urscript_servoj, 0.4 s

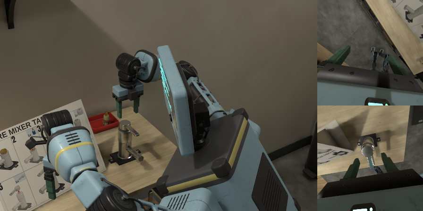R joints 150 40 -79 98 -66 112 -80, 480 -203 221, 0 0 -100, -58 -81 0, 64. L joints 1 136 60 92 128 -101 41, 484 286 257, 0 0 -100, 0 -100 0, 110. Torso joints 266. Base. Camera -88 1168 1157, 26 -81 -52, -94 -33 4
servoj([2.6175, 0.6985, -1.3820, 1.7063, -1.1587, 1.9631, -1.3958]) # right
rq_move(107) # right
servoj([0.0259, 2.3749, 1.0463, 1.6024, 2.2326, -1.7692, 0.7184]) # left
rq_move(0) # left
set_torso([0.266])
set_base([0.000, 0.000, 0.0000])

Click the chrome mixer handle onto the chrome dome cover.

servoj([2.6845, 0.7896, -1.3504, 1.8995, -1.0215, 1.9653, -1.2563]) # right
servoj([0.0257, 2.3752, 1.0464, 1.6005, 2.2327, -1.7698, 0.7170]) # left
set_base([0.000, 0.000, -0.0002])
